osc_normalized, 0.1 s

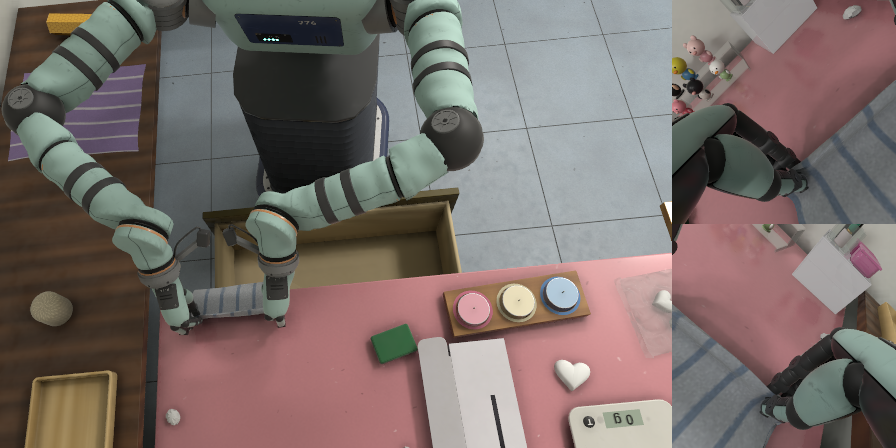R 676 -128 441, -1 11 -99, 98 18 1, 0, tips 13 31 105, 18 42 105, 3 41 105. L 653 12 440, 4 -9 -100, -99 -17 -2, 0, tips 13 -32 106, 18 -44 106, 3 -42 106. Base. Camera 850 174 1364, -37 -7 -93, -9 100 -4

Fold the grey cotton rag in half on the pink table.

[0.069, 0.013, -0.012, 0.000, 0.000, 0.000, 1.00, 0.000, 0.000, 0.000, 0.000, 0.000, 0.000, 0.000, 0.000, 0.000, 0.066, 0.014, -0.011, 0.000, 0.000, 0.000, 1.00, 0.000, 0.000, 0.000, 0.000, 0.000, 0.000, 0.000, 0.000, 0.000, 0.000, 0.000, 0.000]
